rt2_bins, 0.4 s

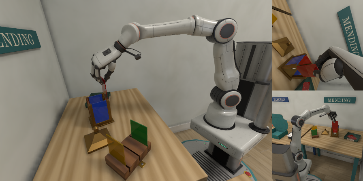R 658 -348 258, 7 -48 -88, 100 6 5, 0, tips 22 57 177, 34 77 178, 9 76 178, -15 61 80, -31 59 72. Camera 804 326 473, -42 -81 -40, -88 48 -5

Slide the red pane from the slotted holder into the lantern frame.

0 128 128 115 128 128 128 254 128 128 128 128 128 128 128 128 128 128 128 128 128 128 128
